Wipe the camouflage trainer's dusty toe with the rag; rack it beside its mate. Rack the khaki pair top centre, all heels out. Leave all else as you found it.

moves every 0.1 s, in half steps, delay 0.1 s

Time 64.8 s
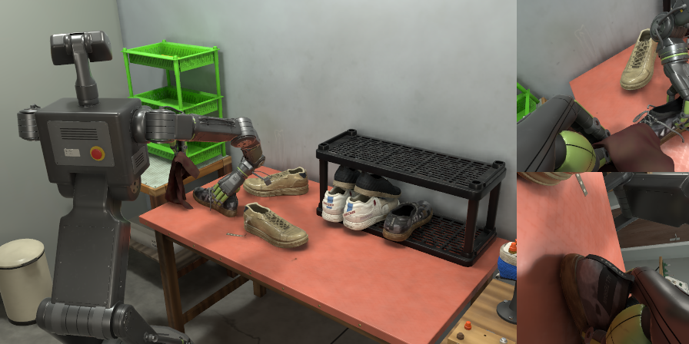C524 R452748740452582531446500416034t524527624i519578625m504573626r488566621l472569609e477659693 L411704760518596481427500431000t510462625i522450626m504446628r487452622l472451609e308651743

hold
L520512504
L545528509
L568544512
L583554516
L588560516
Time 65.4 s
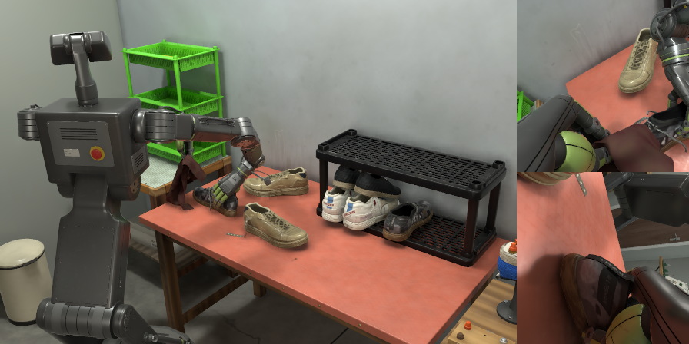C524 R452748740452582531446500416034t524527624i519578625m504573626r488566621l472569609e477659693 L422712763518596480427499432000t510462625i522450626m504446628r487452622l472451609e324656741

L584560515
L564554511503500500500
L540550508
L522546505
L510544500501500498500
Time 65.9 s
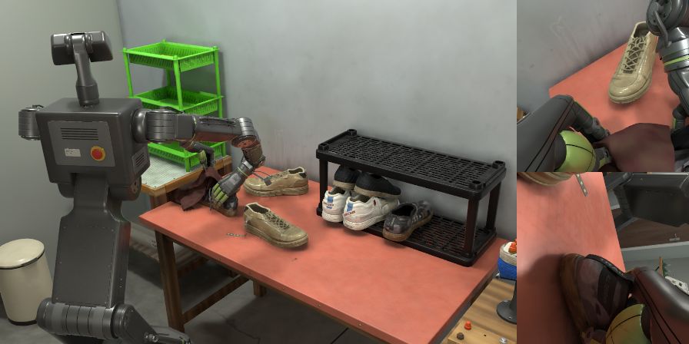C524 R452748740452582531446500416034t524527624i519578625m504573626r488566621l472569609e477658693 L439728767517597480427499432000t510462625i522450626m504446628r487452622l472451609e345664731

L504542498
L501540498
L498540499
L497536497
L495522496
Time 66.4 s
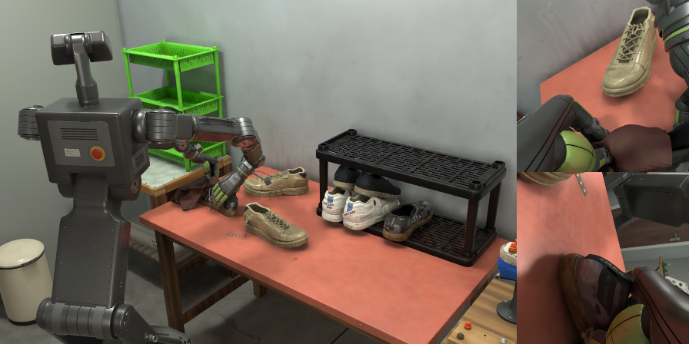C524 R452748740452582531446500416034t524527624i519578625m504573626r488566621l472569609e477659693 L440740767517597481427499432000t510462624i522450626m504446628r487452622l472451609e352669724

hold
hold
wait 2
L495502493
L488506498
L481510505
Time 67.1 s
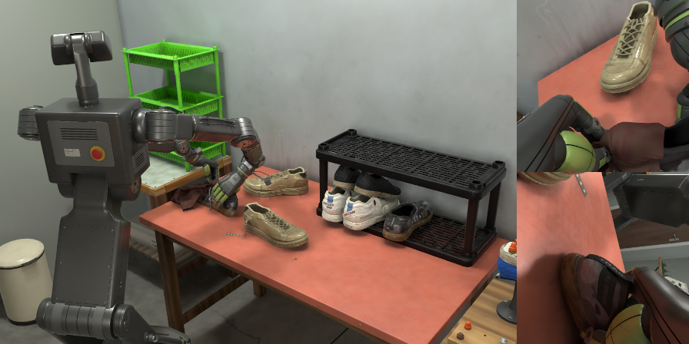C524 R452748740451582531446500416034t525527623i519578625m504573626r488565621l472569609e477659693 L440741767517597481427500432000t510462624i522450626m504446628r487452622l472451609e352670723

L474510512
L472508515
L472506515
L472504515
L484500507
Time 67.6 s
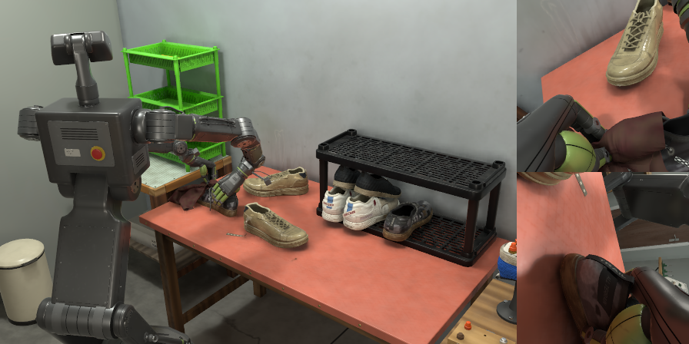C524 R452748740451582531446500416034t524527624i519578625m504573626r488566621l472569609e477659693 L435744772517597481427500432000t511462624i522450626m504446628r487452622l472451609e350671724

L501496493
L516494477
L519494474
L519494471
L518492468
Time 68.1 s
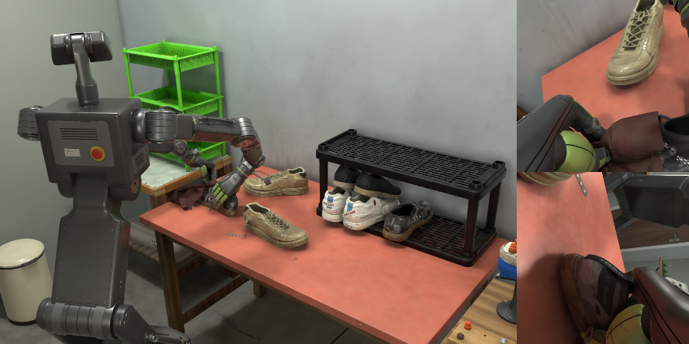C524 R452748740451582531446500416034t524527624i519578625m504573626r488566621l472569609e477659693 L437743770517597481427500431000t510462624i522450626m504446628r487452622l472451609e352670723

L509498476
L494508492
L479512506
L473512514
L471510520
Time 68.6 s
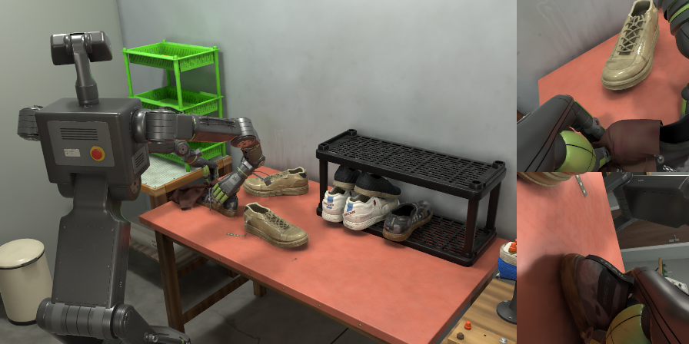C524 R452748740451582531446500416034t524527624i519578625m504573626r488566621l472569609e477659693 L438743769518597481427500432000t511461624i522449626m504446628r487452622l472451609e352671723

L472508518
hold
L501496493
L514494480
L519494474
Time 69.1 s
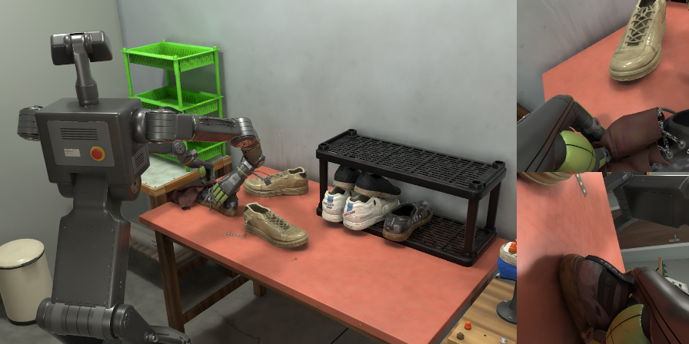C524 R452748740451582531446500416034t524527624i519578625m504573626r488566621l472569609e477659693 L436745772517597481427500432000t510462624i522450626m504446628r487452622l472451609e353671722

L519496471
L520494470
L509498476
L491506492
L477510509
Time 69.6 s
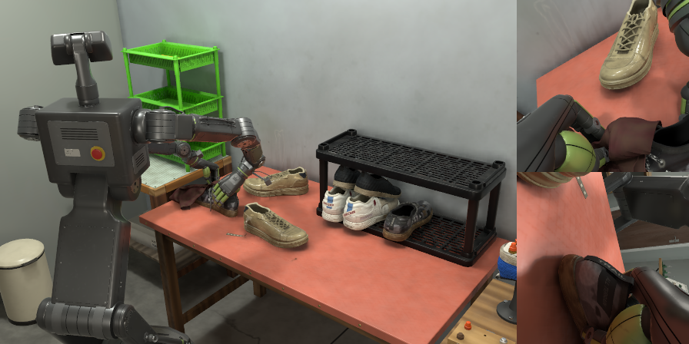C524 R452748740451582531447500415034t523526624i519578625m504574626r488567621l472569609e477659693 L440745768517597481427500432000t510461624i522450626m504446628r487452622l472451609e355671721

L473508517
L472504518
L472502518
L481500510
L496498499
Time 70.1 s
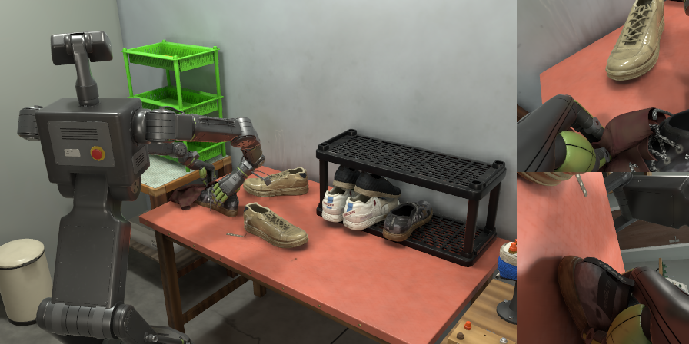C524 R452748740451582531447500416034t522526624i520577625m504574626r488567621l472569609e477659693 L434747773517597481427499432000t511462625i522450626m504446628r487452622l472451609e354671721

L502496491
L500494490
Rt501547476m500479494l500499500 L499496492e498498506
L499496492
L499496492e506492502
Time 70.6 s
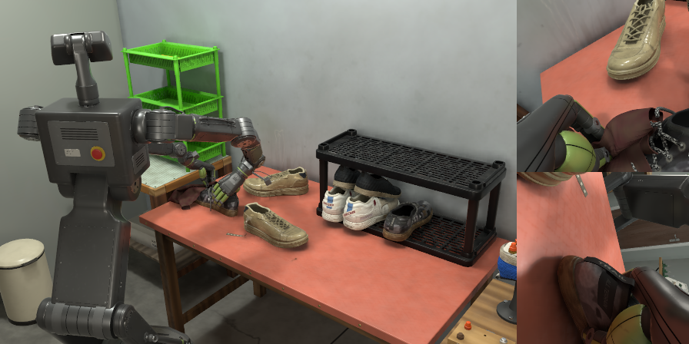C524 R452748740452582531446500416034t523526624i519577625m504573626r488567621l472568609e477659693 L435747772517597481427500432000t510462624i522450626m504446628r487452622l472451609e355671721

L498498490
hold
hold
L496496492
hold
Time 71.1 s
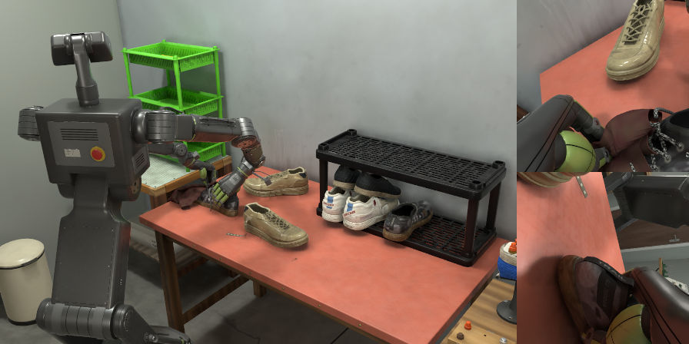C524 R452748740451582531446500416034t523526624i519577625m503573626r488567621l472568609e477659693 L436747772517597481427500432000t510462624i522450626m504446628r487452622l472451609e355670722

hold
L497498495
hold
hold
hold
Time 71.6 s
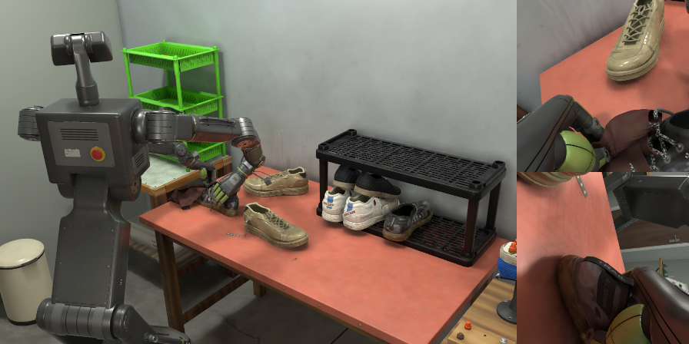C524 R452748740451582531446500416034t523526624i519577625m503573626r488567621l472568609e477659693 L436747772517597481427500432000t510462624i522450626m504446628r487452622l472451609e355670721

Rt501548475m501480493r500495499 L496480486
L494462479
L490446474e441478550
L491424464498500499500e439480543
L491402461e438484537
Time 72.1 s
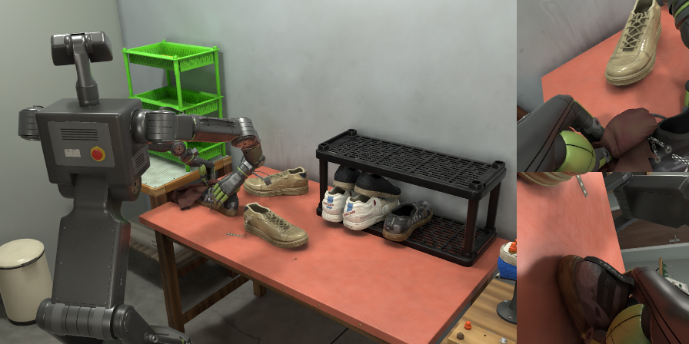C524 R452748740452582531446500416034t524526624i519577625m503573626r487566621l472568609e477659693 L436739768517597481427500432000t510462625i522450626m504446628r487452622l472451609e342666732

L485394464e445476532
L470402467e445468532
L448412475e434462533
L425428487
L413440495
